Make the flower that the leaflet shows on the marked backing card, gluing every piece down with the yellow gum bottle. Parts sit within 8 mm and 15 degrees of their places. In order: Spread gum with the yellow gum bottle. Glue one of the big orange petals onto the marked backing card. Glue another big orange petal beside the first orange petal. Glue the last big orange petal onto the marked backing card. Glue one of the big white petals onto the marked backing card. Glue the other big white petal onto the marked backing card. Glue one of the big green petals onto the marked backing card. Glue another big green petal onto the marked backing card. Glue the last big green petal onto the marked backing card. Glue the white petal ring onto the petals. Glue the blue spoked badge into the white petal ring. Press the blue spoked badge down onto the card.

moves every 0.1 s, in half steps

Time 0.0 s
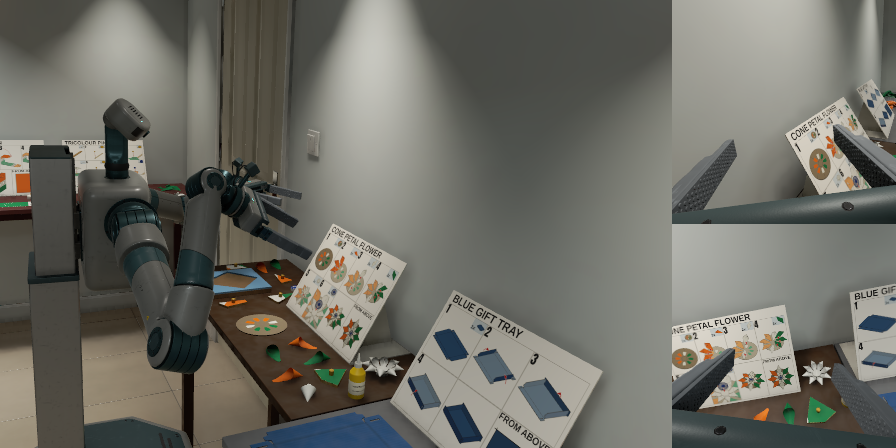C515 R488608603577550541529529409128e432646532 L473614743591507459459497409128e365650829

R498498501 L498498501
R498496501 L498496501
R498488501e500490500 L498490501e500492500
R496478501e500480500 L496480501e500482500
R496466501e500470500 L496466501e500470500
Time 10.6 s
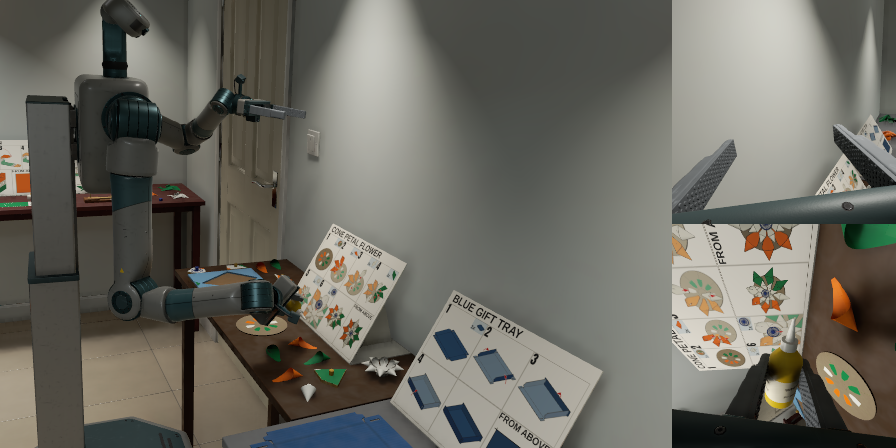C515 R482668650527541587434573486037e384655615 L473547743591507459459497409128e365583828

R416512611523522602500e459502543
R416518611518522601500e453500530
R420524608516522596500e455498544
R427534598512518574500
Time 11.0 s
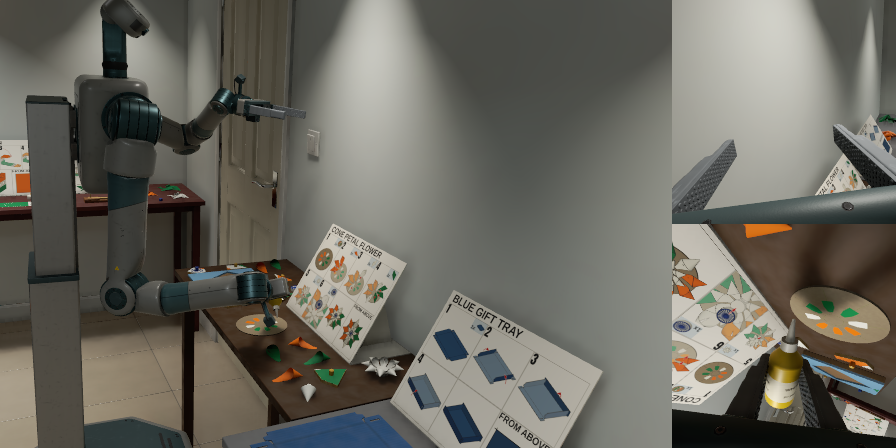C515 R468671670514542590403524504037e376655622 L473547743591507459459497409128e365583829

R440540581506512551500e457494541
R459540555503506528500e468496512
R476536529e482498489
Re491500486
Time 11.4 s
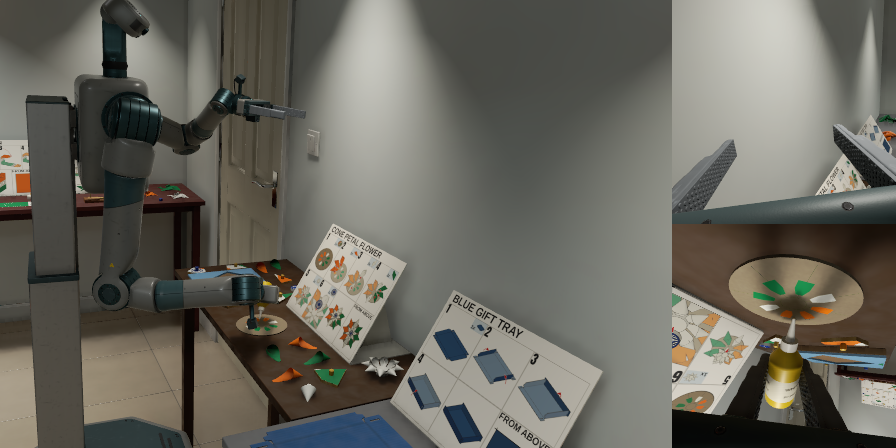C515 R460678681509542590400500509037e369655626 L473547743591507459459497409128e365583828

R496510499
hold
hold
hold
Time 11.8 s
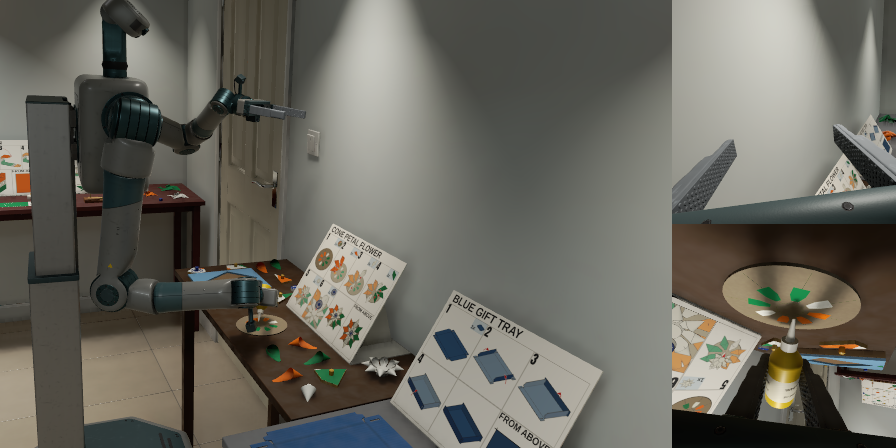C515 R459679681509542590400500509037e369655625 L473547743591507459459497409128e365583829

R499498498
hold
hold
R501500496
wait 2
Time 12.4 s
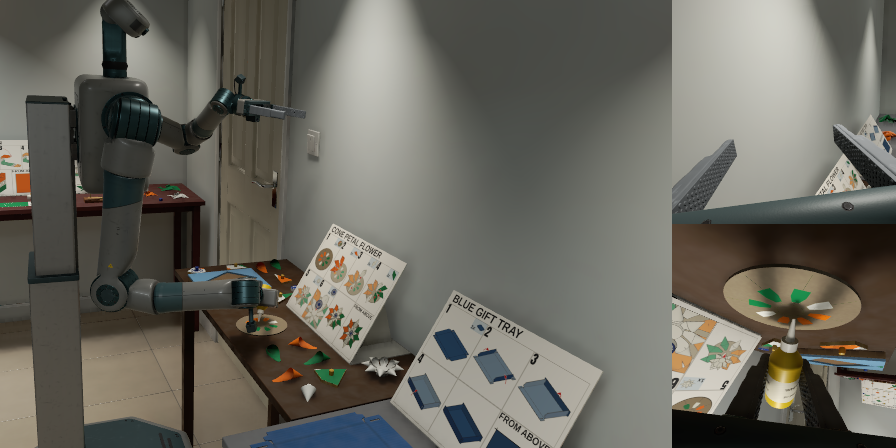C515 R459679681509542590400500509037e369655625 L473547743591507459459497409128e365583829

hold
R497510499
R497520497
R495526497
R497524497
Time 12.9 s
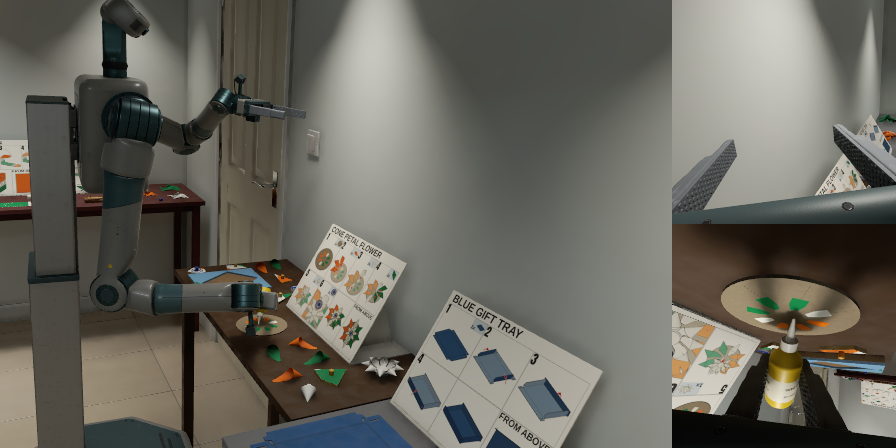C515 R459682681508542590400500509037e369655625 L473547743591507459459497409128e365583829

R499516498
R499510498
hold
hold
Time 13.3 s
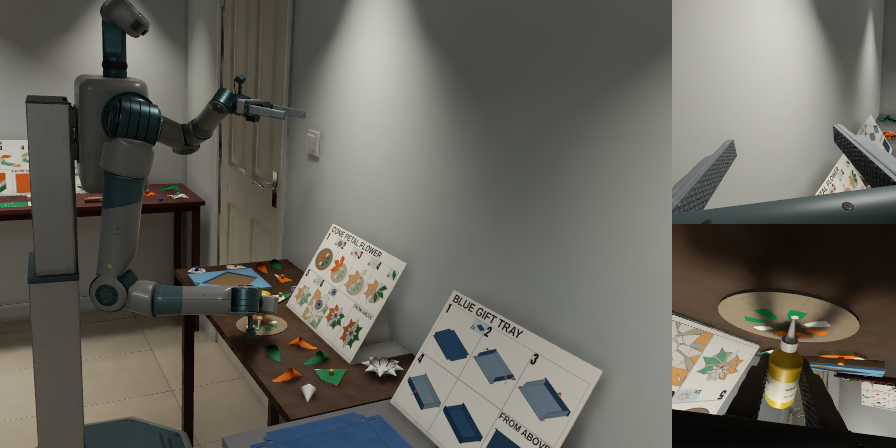C515 R459684681509542590400500509037e369654624 L473547743591507459459497409128e365583829

R517490501
R533482504
R544490505
R537506505
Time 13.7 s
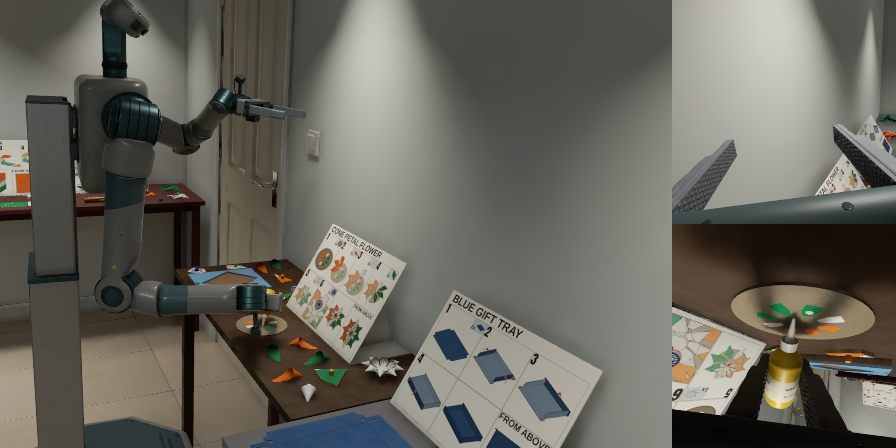C515 R463683682508542590400500509037e373655624 L473547743591507459459497409128e365583828

R520512502
R507506502
R508490512
R516482524
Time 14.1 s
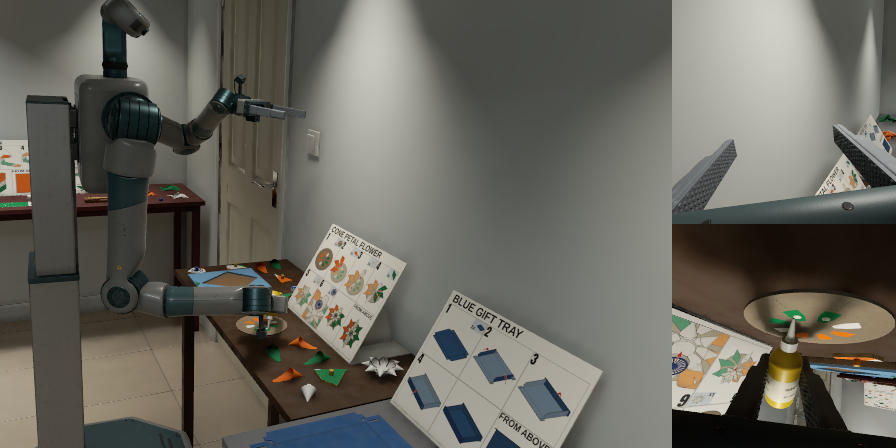C515 R466684683509542590400500509037e376655625 L473547743591507459459497409128e365583829

R523490532
R522508529
R512514517
R502506508
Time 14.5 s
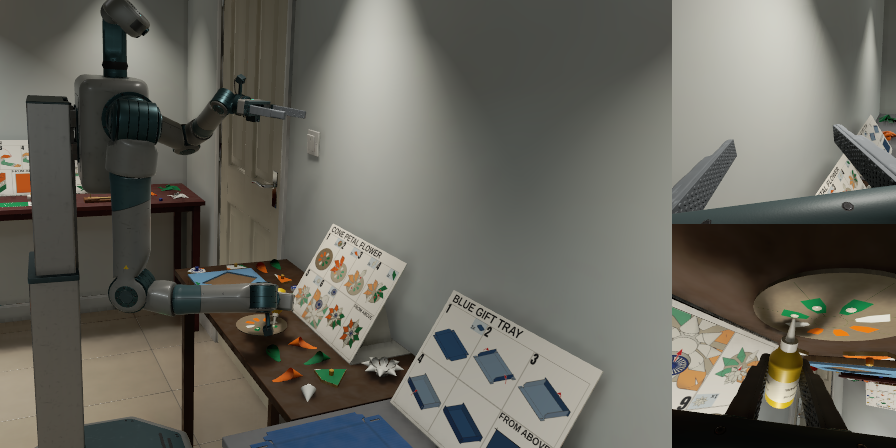C515 R470684688508542590400500509037e379655627 L473547743591507459459497409128e365583829

R494490515e496498520
R491480530
R492490540
R493506536
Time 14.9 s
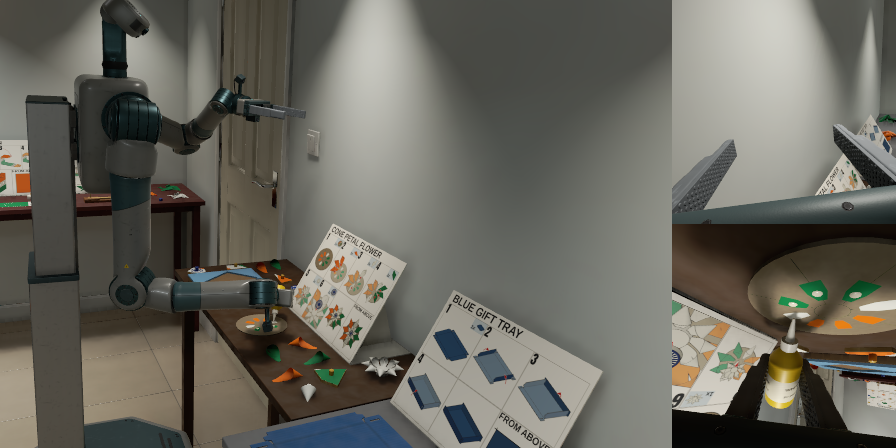C515 R469682692509542590400500509037e378655631 L473547743591507459459497409128e365583829

R496516520
R496508506
R485490507
R471480516
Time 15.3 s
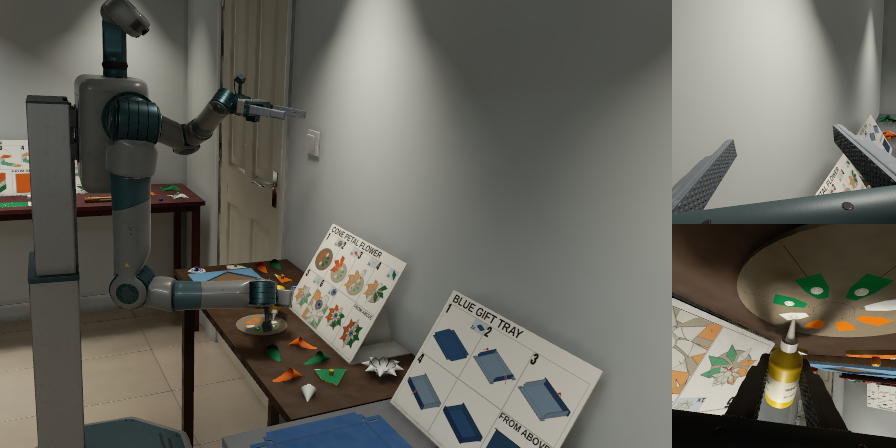C515 R468684695509542590400500509037e378655633 L473547743591507459459497409128e365583829

R465490522
R467508521e473498500
R480514511e486502483
R490508501e495502472
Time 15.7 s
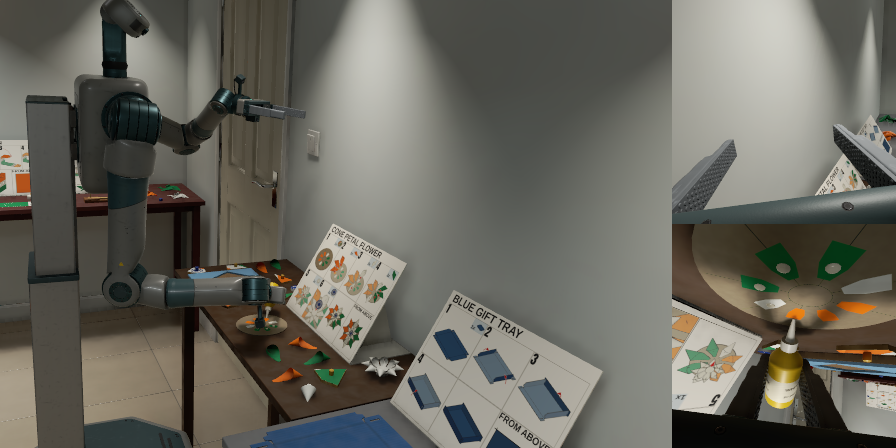C515 R463684699509542590400500509037e373654633 L472547743591507459459497409128e365583829

R483490493
R467480490
R459490490
R460506492
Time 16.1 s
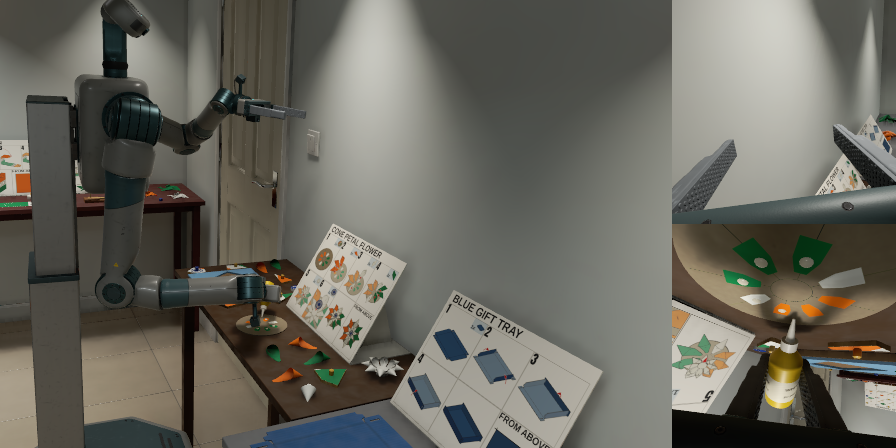C515 R459683697509543590400500510037e368654630 L473547743591507459459497409128e365583828

R477514495
R490508495
R493490484
R482482472
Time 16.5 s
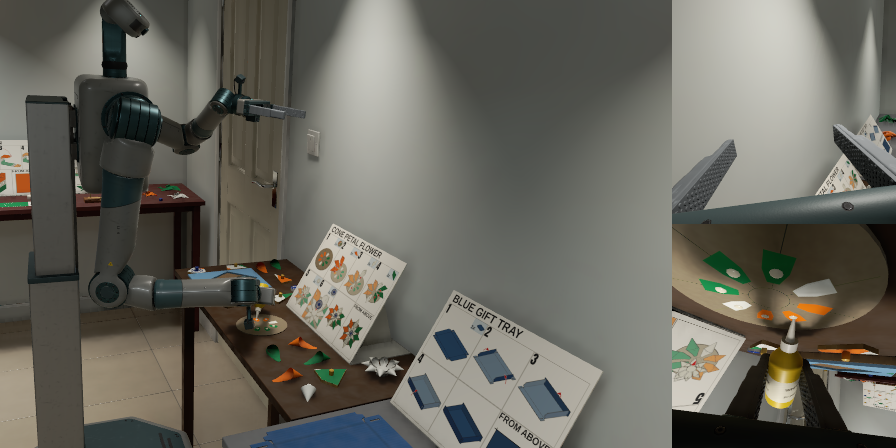C515 R456684697509542590400500509037e366654629 L473547743591507459459497409128e365583828

R476490464
R475508468
R485514480
R497508490
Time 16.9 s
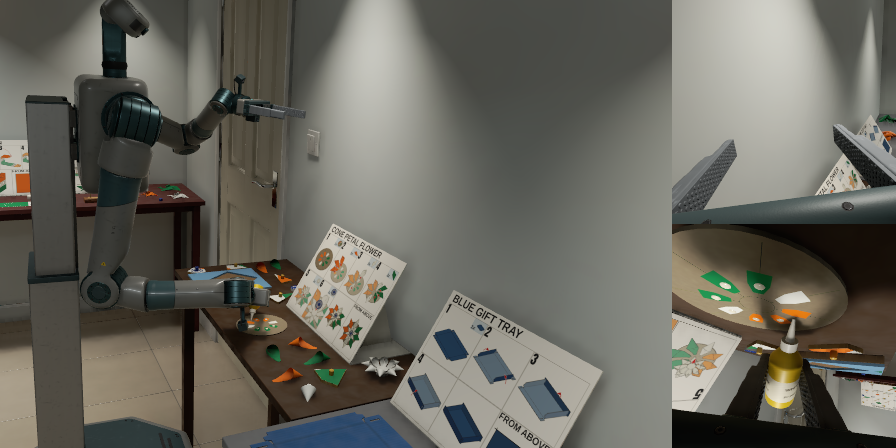C515 R452684692509542590400500509037e362653626 L472547743591507459459497409128e365583829

R505492482
R506482467
R505490456
R503506459
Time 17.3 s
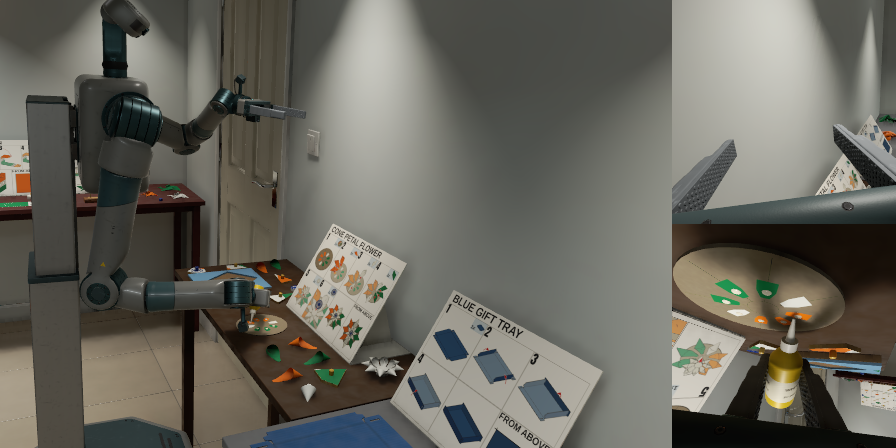C515 R453683688509543590400500510037e363653623 L473547743591507459459497409128e365583829

R503514476
R504508494
R519490513
R537480524e539508523
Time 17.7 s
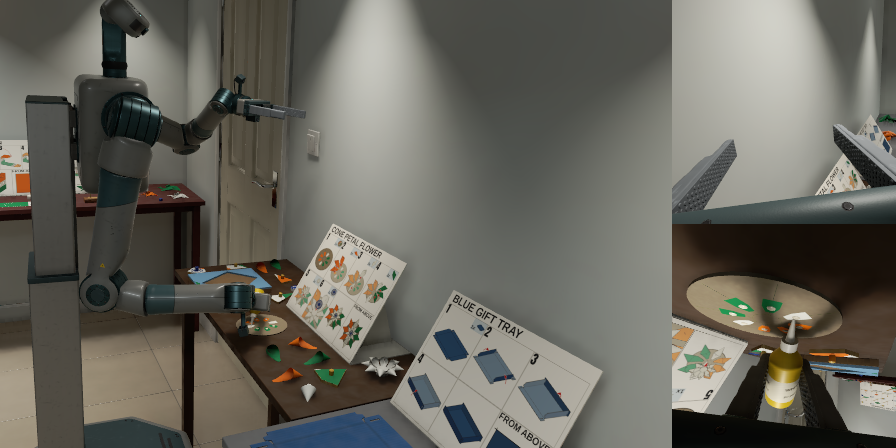C515 R454684685509542590400500509037e364654621 L473547743591507459459497409128e365583828

R542490526
R537508522
R521516512
hold
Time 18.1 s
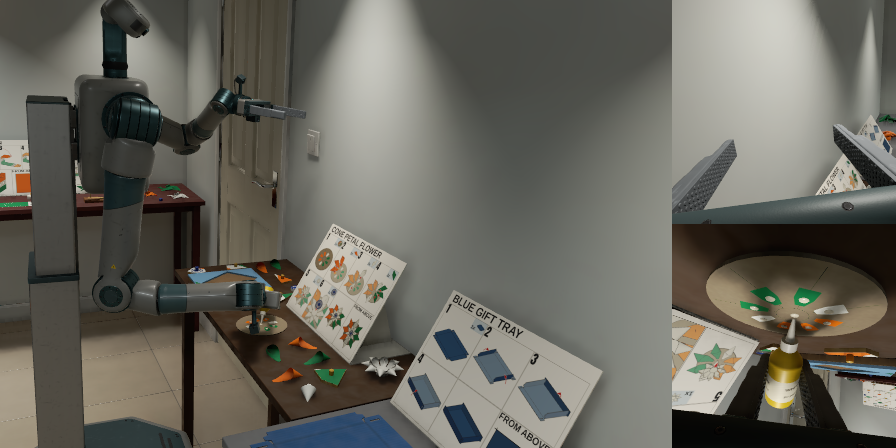C515 R461684689508542590400500509037e370655624 L473547743591507459459497409128e366583829

hold
hold
hold
hold
R499488498
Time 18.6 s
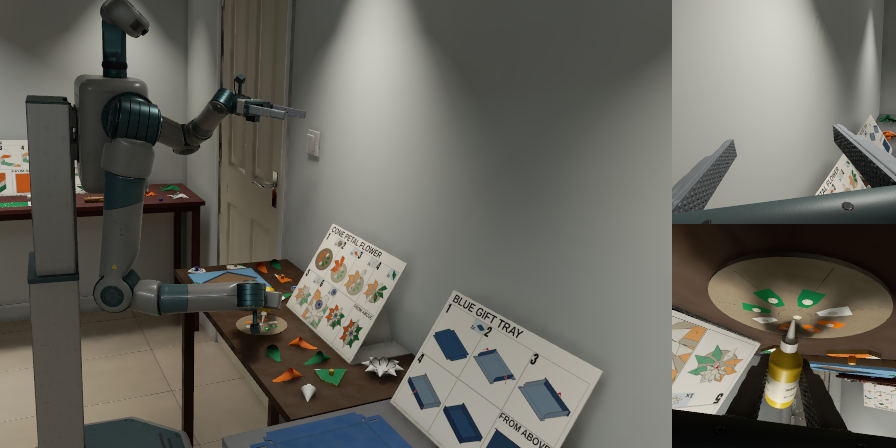C515 R461684690509543590400500509037e371655625 L473547743591507459459497409128e365583829

R502474493
R520448472500504500500
R543432444500508500500
R569434410500514500500
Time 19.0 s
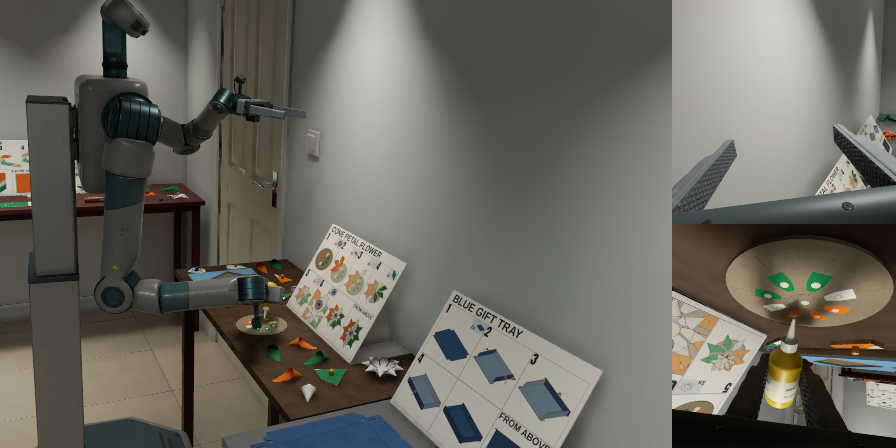C515 R464678686510543590401500512037e372655623 L473547743591507459459497409128e365583829

R589448387500522500500e555502457
R601466372500528500500e555500457
R606476368500532500500e554498459
R608484366497532499500e555496457
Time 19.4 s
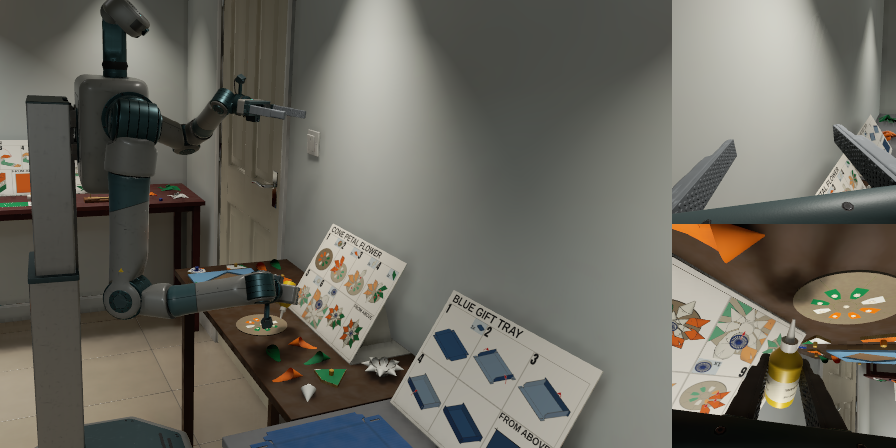C515 R480671666523543587403500525037e382655615 L473547743591507459459497409128e365583829

R608490366497532499500e555496457
R608492366499532498500e558494460
R608496366500534500500e558492460
R610496365502534499500e562488463
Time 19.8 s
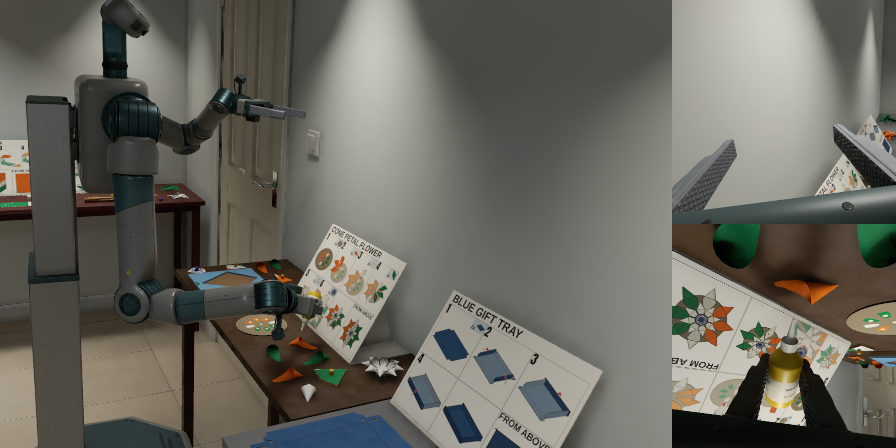C515 R499670644538543582409500542037e391654607 L473547743591507459459497409128e365583829

R610498367499534498500e564486464
R613498370501534497500e572484468
R617498375501534497500e577482471
R626498383501534497500e586476474
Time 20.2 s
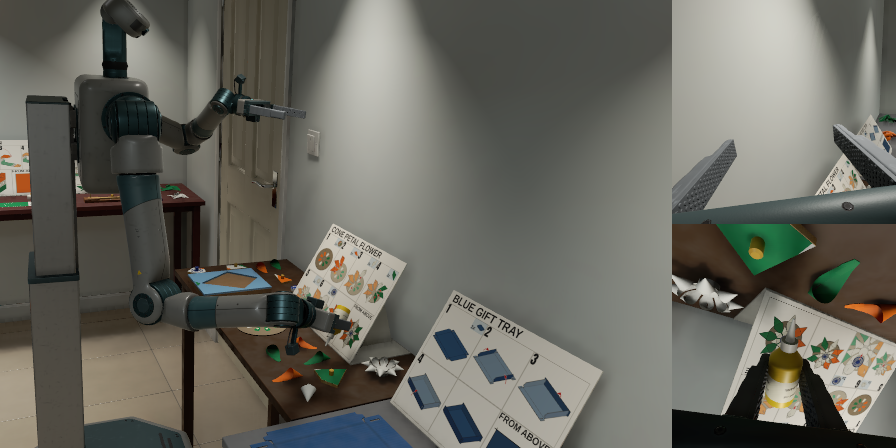C515 R518670622554542573419500559037e403652601 L473547743591507459459497409128e365583829

R633496398501534497500e593472482
R638498440501532497500e595474509
R637500489501530497500e593478535
R619508535501522497500e579484554
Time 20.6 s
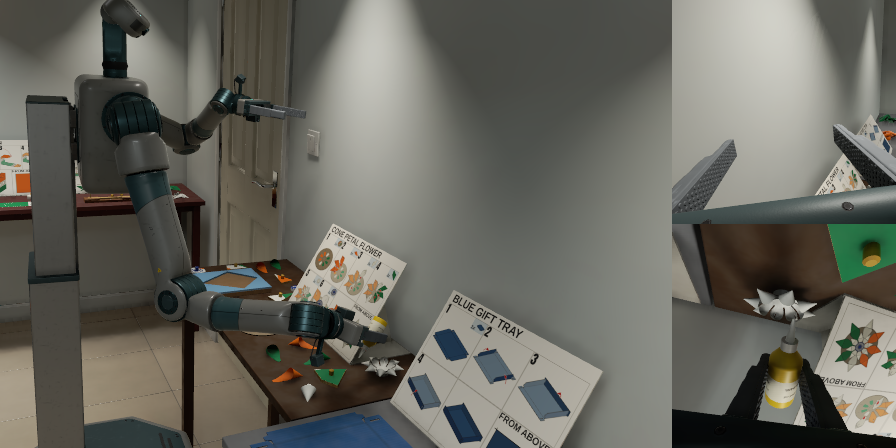C515 R542669609566540563431500572037e419647600 L473547742591507459459497409128e365583829

R593516558499516498500e561486558
R557524553
R528526535
R509520516500502500500
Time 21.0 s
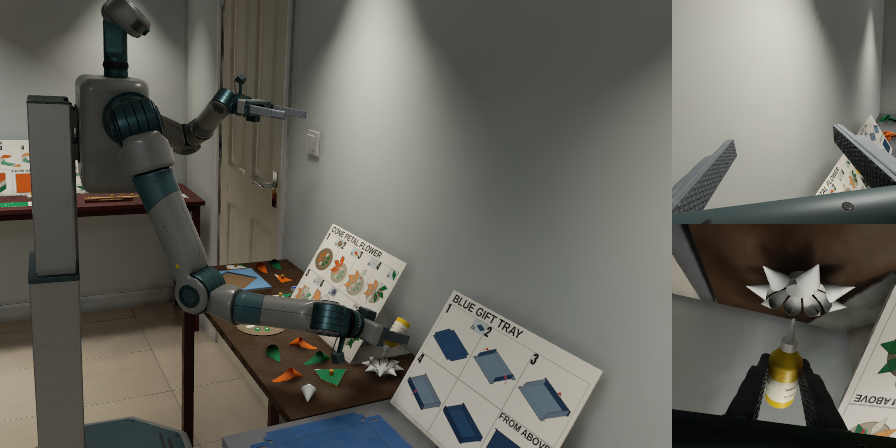C515 R554673617571539559436500577037e427645608 L473547743591507459459497409128e365583829

hold
hold
hold
hold
hold
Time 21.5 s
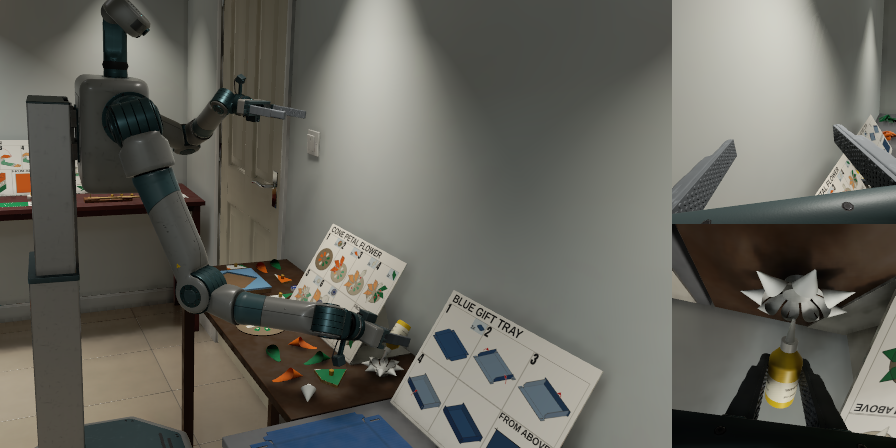C515 R555675618571539558437500577037e427645608 L473547743591507459459497409128e365583829

R496496501
hold
hold
R496498501
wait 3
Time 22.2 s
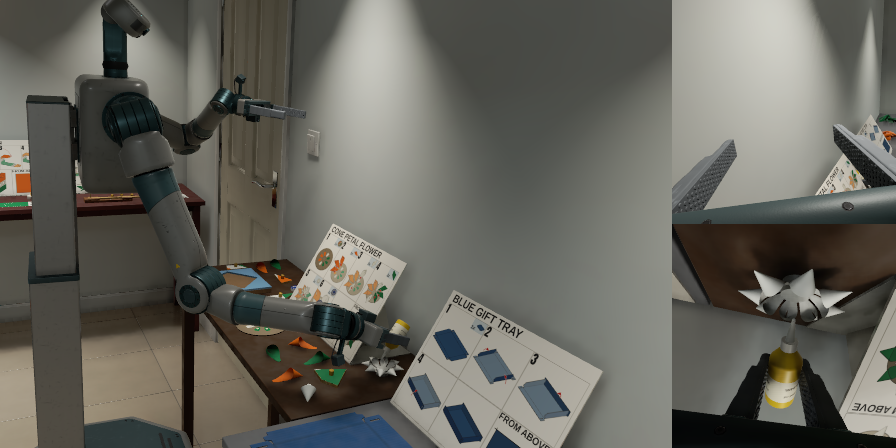C515 R555675618571539558436500577037e427645609 L473547743591507459459497409128e365583829

R506510504
R511524509
R513530508
R508528506
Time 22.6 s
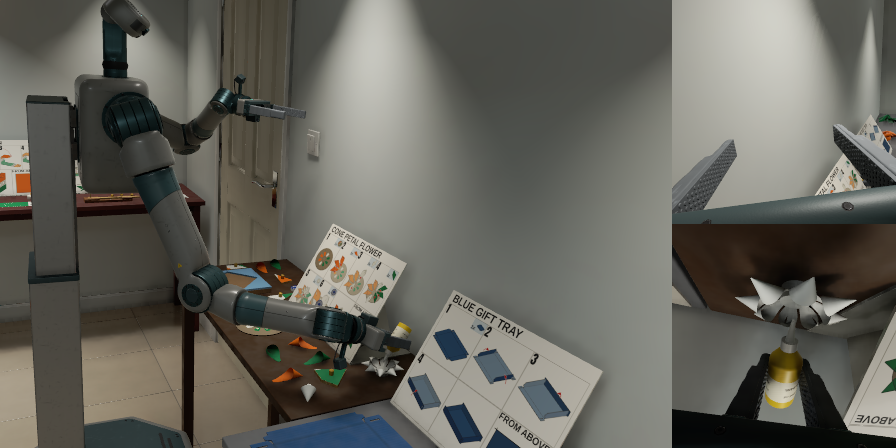C515 R556678619571539559436500577037e429645609 L473547743591507459459497409128e365583829

R503518501
R498510501
R498504501
hold
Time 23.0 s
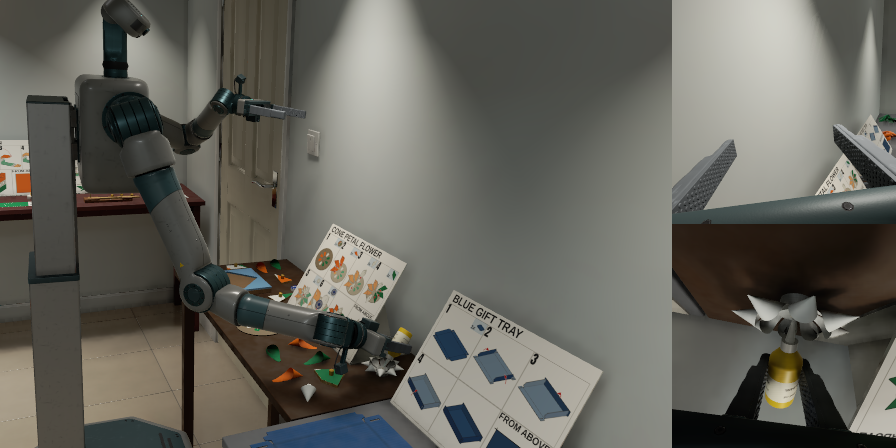C515 R557681619571539558436500577037e429644609 L473547743591507459459497409128e365583829

hold
hold
R497486499
R497472499499500498500
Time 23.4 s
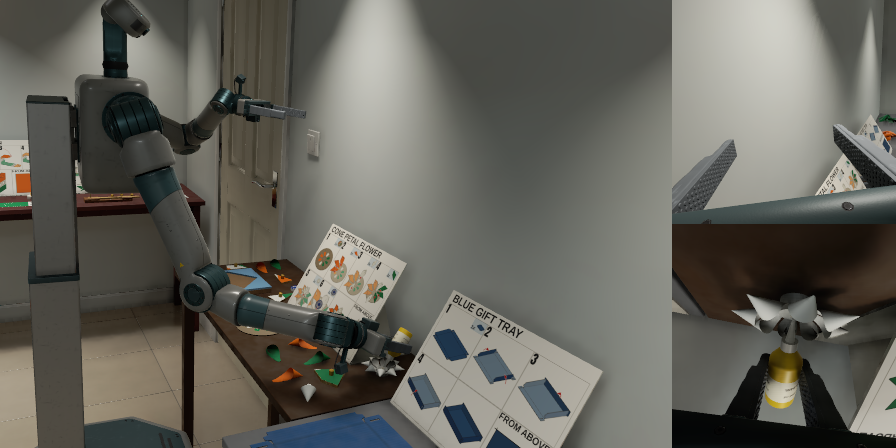C515 R557680619571539558437500577037e429644609 L473547743591507459459497409128e365583829

R495448497494496494500
R492432494482488485500
R484430482462474466500e489500468
R476442472441462448500
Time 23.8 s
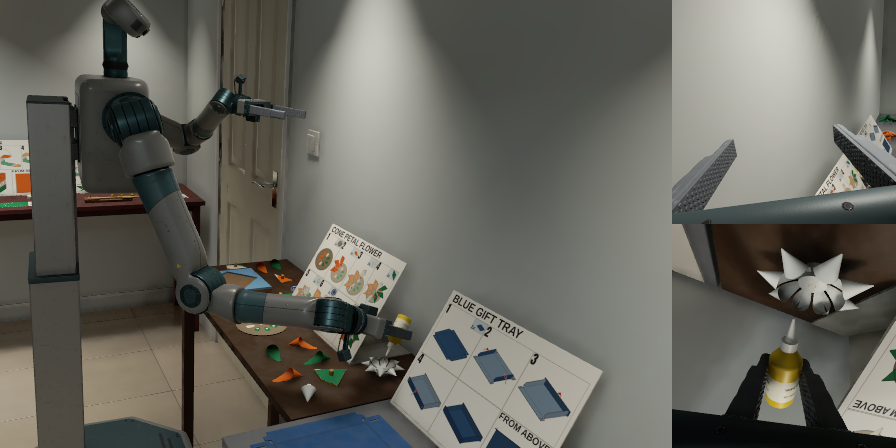C515 R555670618571539559431518570037e428645607 L473547743591507459459497409128e365583829

R469460462428454433500
R467474458421450427500
R465484457421450425500e473494435
R465490457423450424500e475492443
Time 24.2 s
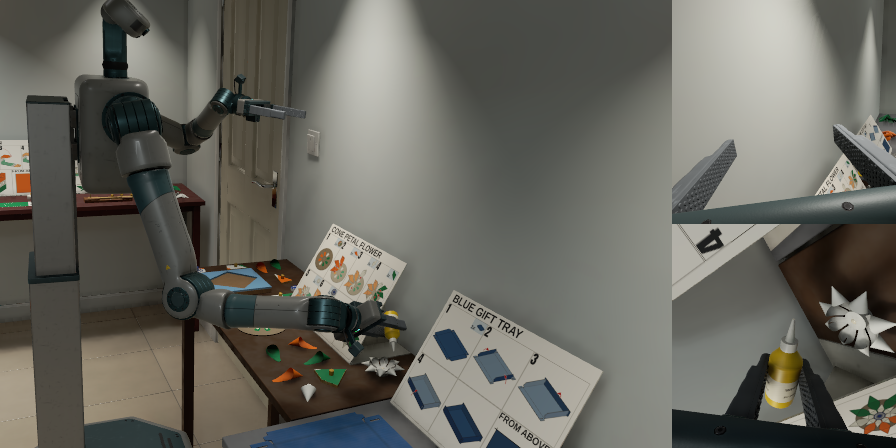C515 R550666611569537562436571529037e423644595 L473547743591507459459497409128e365583829

R463496457423452424500e475492449
R464498455423452424500e475492449
R463500457422454422500e476492453
R464502455424454422500e477492457
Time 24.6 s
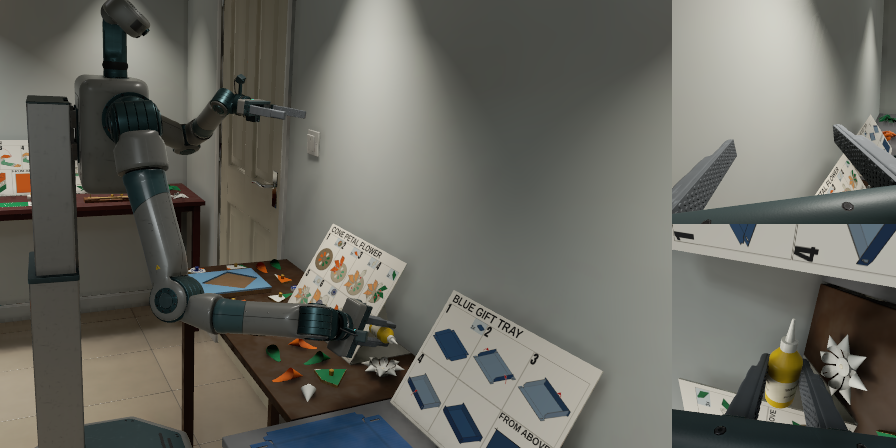C515 R544666604568535565474594476037e418643586 L473547743591507459459497409128e365583829

R465504457423454420500e481490462
R465506457423454420500e484490465
R465510459423454420500e486490469
R465512459425456419500e488492475
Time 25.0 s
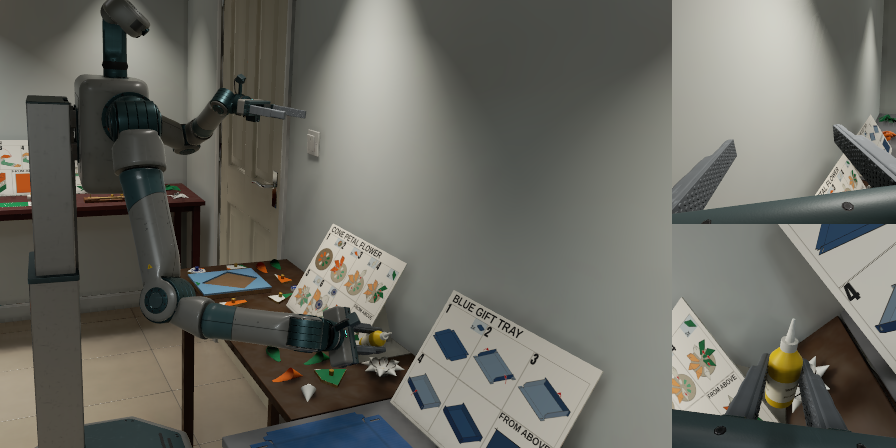C515 R539668596566533567527573437037e414642580 L473547743591507459459497409128e365583829

R465516459425456417500e491492478
R465522459427458417500e494492481
R465536457430460422500e497492484
R464550455440464431500e502492487
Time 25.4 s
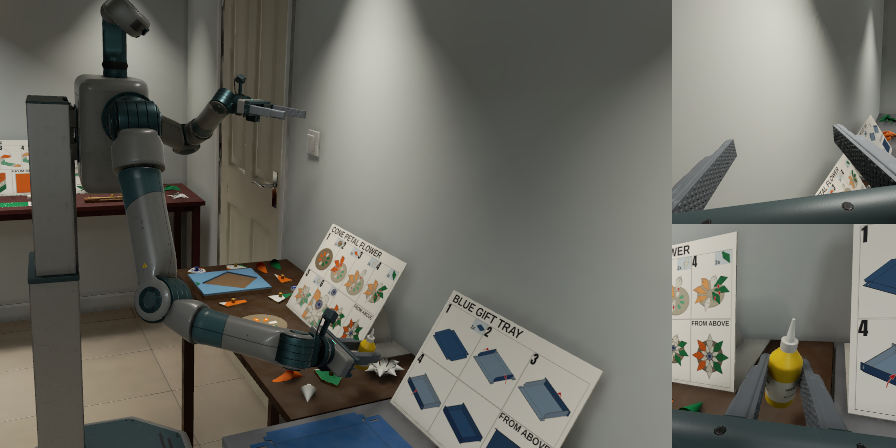C515 R533672589565531570567521429037e413640576 L473547743591507459459497409128e365583829

R468564460457476453500
R476570470
R484560484
R491542492
